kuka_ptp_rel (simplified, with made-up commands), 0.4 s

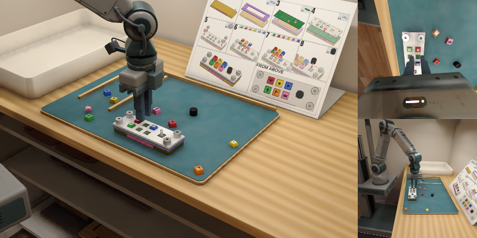R joints 11 16 -20 112 7 54 40, 445 -207 848, -1 0 -100, 96 27 -1, 16. Torso joints 345. Camera -167 -991 1428, 58 63 -52, 73 -68 0

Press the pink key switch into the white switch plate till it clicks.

PTP_REL {A1 -7.30, A2 -7.43, A3 5.83, A4 9.41, A5 -3.78, A6 -2.80, A7 -3.72}
